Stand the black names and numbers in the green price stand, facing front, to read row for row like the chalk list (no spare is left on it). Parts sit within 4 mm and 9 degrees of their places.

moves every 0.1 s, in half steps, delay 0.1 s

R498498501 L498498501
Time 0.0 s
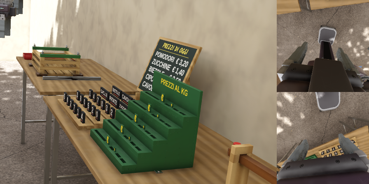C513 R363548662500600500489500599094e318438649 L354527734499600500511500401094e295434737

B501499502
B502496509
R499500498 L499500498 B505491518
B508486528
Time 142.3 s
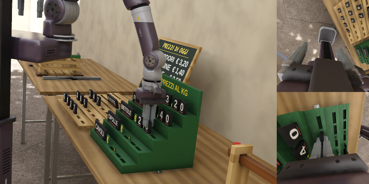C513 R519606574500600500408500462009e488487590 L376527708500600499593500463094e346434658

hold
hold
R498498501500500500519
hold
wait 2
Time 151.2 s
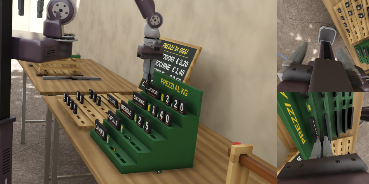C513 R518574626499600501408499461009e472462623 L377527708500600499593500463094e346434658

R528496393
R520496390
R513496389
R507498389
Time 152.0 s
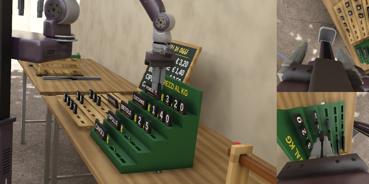C513 R524574579500600501408500461009e477467599 L377527708500600499593500463094e346434658

R497562427
R497588451
R498596472
R499588487
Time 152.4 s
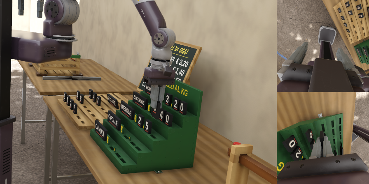C513 R524589565499600501408500461009e482477589 L376527708500600499593500463094e346434658

R498562496
R498538501
R498516501
hold
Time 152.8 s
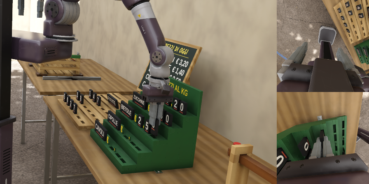C513 R524601564500600500408500461009e486488586 L376527708500600499593500463094e346434658

hold
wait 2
R497498503
hold
R497496503
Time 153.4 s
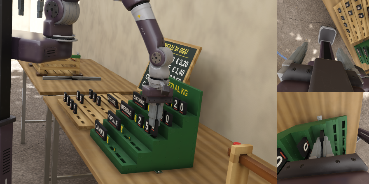C513 R524601564500600500408500461009e486488586 L376527708500600499593500463094e346434658

hold
R498498501
hold
R498500501
R498504501
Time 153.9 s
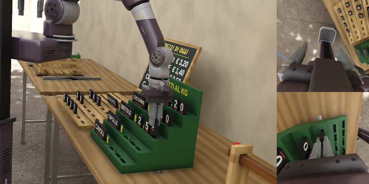C513 R524601564500600500408500461009e486488586 L376527708500600499593500463094e346434658

R497508499
R497508499
R498508501
R498510501
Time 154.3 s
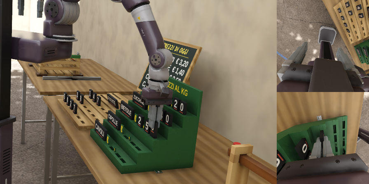C513 R523603564500600500408500461009e486489585 L376527708500600499593500463094e346434658

R498510501
R500508500
R498508501
R498506501
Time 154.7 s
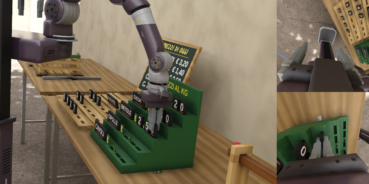C513 R523606564500600500408500461009e487491585 L376527708500600499593500463094e346434658

hold
R499500503
hold
hold
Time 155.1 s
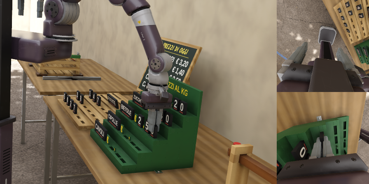C513 R523606564500600500408500461009e487492585 L376527708500600499593500463094e346434658

R498500501500502500519
hold
hold
hold
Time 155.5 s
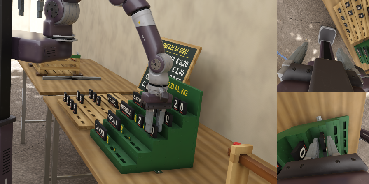C513 R523607564500600500408500462028e487493585 L377527708500600499593500463094e346434658

R498496501
R498494501
R498480501
R497456503e486470508
R492436517e478454519
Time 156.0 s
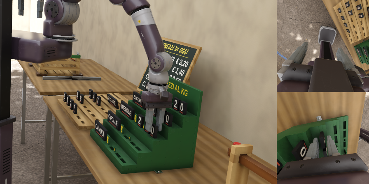C513 R523605564500600500407500462028e486491585 L376527708500600499593500463094e346434658

R481430541
R469442567
R461464588
R458486600
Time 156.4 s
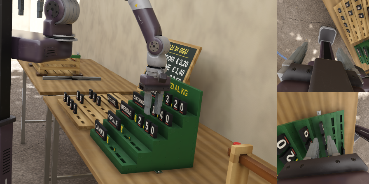C513 R520592572500600499407500462028e481479592 L376527708500600500593500463094e346433659

R457502605
R457510603
R455512604
R455514604
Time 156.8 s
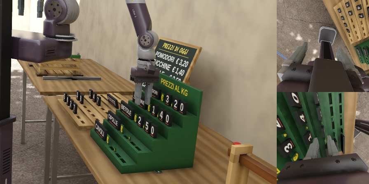C513 R512591593500600499407500462028e477472604 L377527708500600499593500463094e346433659

R455514604
R457514603
R455514604
R455516604
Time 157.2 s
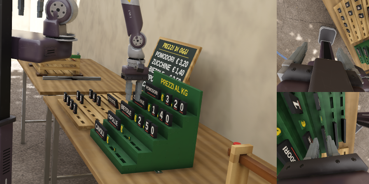C513 R503594615500600499407500462028e475471617 L376527708500600499593500463094e346433659

R455514604
R455514604503498501500
R455514604
R456514606
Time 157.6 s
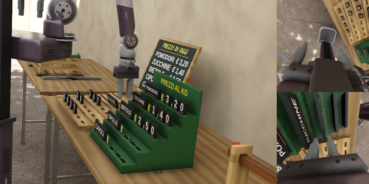C513 R494597637500600499408500462028e472473631 L376527708500600499593500463094e346433659

R455514604
R454514602
R455514604
R455514604
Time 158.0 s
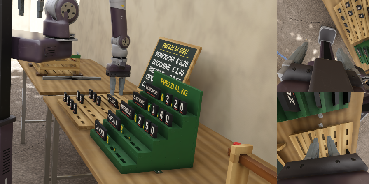C513 R485600660500600498408500461028e467476647 L376527709500600499593500463094e346433659

R455514604
R455512604
R454512602
R455512604
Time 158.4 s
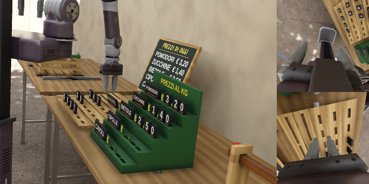C513 R476603682501600498408500462028e461481661 L376527709500600499593500463094e346433659

R455512604
R454514602
R456514601503500503500
R456512601
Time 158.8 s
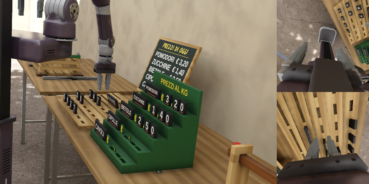C513 R467607704501600498408500461028e453488673 L376527709500600499593500463094e346433659

R456512601
R455514604
R456516601
R457520599
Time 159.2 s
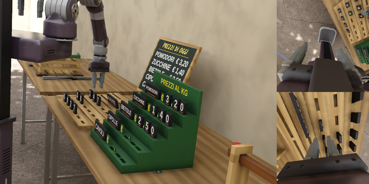C513 R458610726500600499408500462028e447498684 L376527709500600499593500463094e346433658

R457524594
R465532577
R479540547
R490544522e494556511 Le500500500
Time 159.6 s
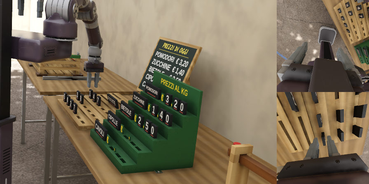C513 R450615746500600499408499462028e442515692 L376527709500600499593500463094e346433658

R497540508e498538510 Le500500500
R498528501e499524503
R499512498e500512500
Re499502498
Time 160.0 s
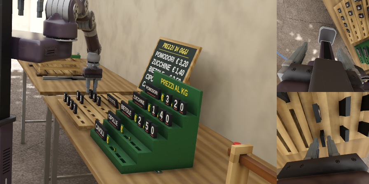C513 R449624749500600499408500462028e441524694 L376527709500600499593500463094e346434658

hold
R499500498
hold
hold
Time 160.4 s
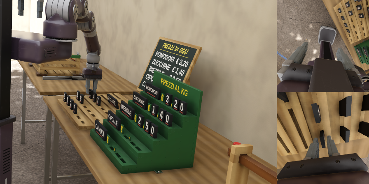C513 R449624749500600500408500462028e441524694 L376527709500600499593500463094e346434658

hold
hold
R502498495
hold
hold
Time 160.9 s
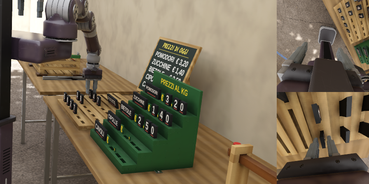C513 R449624749500600500408500462028e441524694 L376527709500600499593500463094e346434658

hold
R499498498500500500472
hold
hold
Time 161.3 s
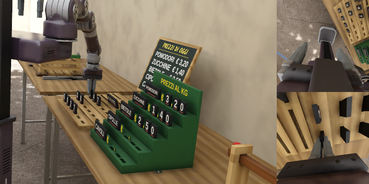C513 R449624749500600500408500462009e441524694 L376527709500600499593500463094e346434658

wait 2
R501494497
R501480497
R498454496
R500424496
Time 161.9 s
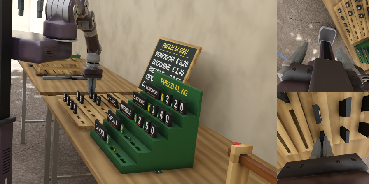C513 R449623749500600500408500462009e441522694 L376527709500600499593500463094e346434658

R500402491
R505390487
R508386479
R515396465
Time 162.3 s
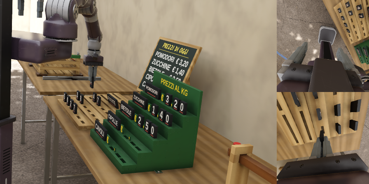C513 R449603748500600501408500462009e441503692 L376527709500600499593500463094e346434658

R524412447
R535440427
R545470410
R549490401
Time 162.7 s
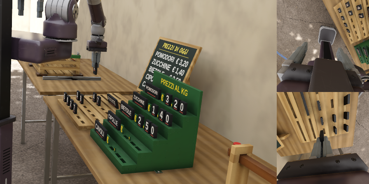C513 R454585738500600501408500462009e444483684 L376527709500600499593500463094e346434658

R552498397
R551498395
R550498396
R550500396
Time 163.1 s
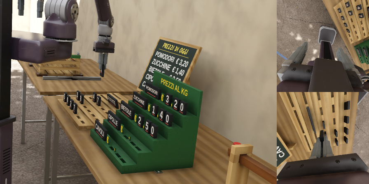C513 R465584716499600501408500462009e450473673 L376527709500600499593500463094e346434658

R550500396
R551498395499500498500
R550498398
R550498396
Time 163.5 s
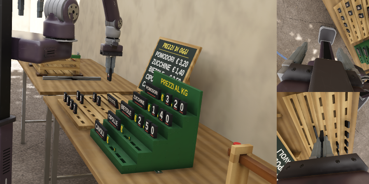C513 R476584694499600501408500462009e457467661 L376527709500600499593500463094e346434658

R547498395
R544498394
R542498393
R539498392497500497500
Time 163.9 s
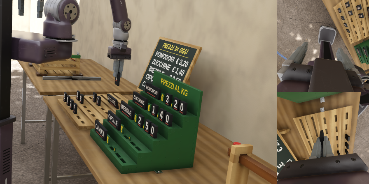C513 R486583672499600501408500462009e463463649 L376527709500600499593500463094e346434658

R536498391
R533498388
R528498388
R524498388
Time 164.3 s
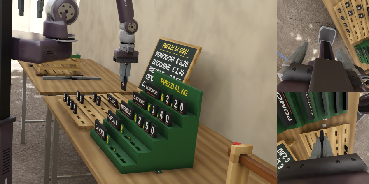C513 R494583649500600501408500462009e468461636 L376527709500600499593500463094e346434658

R521498387
R517498387
R512498387
R510496386
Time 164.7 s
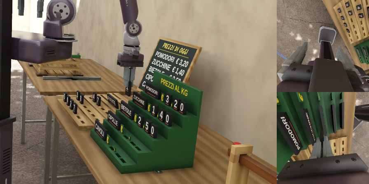C513 R499583626500600501408500462009e471461622 L376527708500600499593500463094e346434658

R508496387
R504502388
R501512390
R500534403
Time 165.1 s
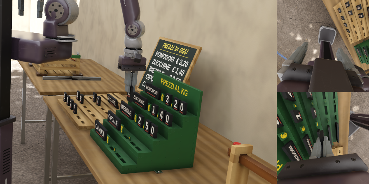C513 R500583601500600502408501462009e472461608 L376527708500600499593500463094e346434658

R502566427
R502590455
R501596478
R500584489
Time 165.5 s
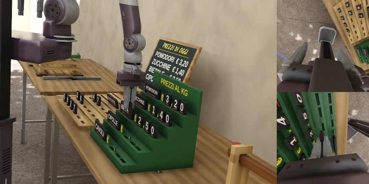C513 R501596586499600501408500462009e478473595 L376527708500600499593500463094e346434658

R498560496497500499500
R498532501
R498512501
hold
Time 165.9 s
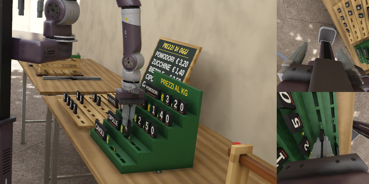C513 R501610584500600500408500462009e484484592 L377527708500600499593500463094e346434658

hold
hold
hold
hold
R497498503
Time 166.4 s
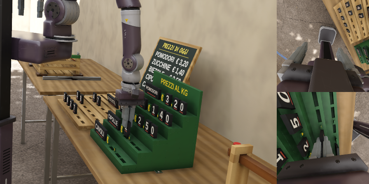C513 R501611584500600500408500462009e484485592 L377527708500600499593500463094e346434658

hold
hold
hold
R498500501
R498504501
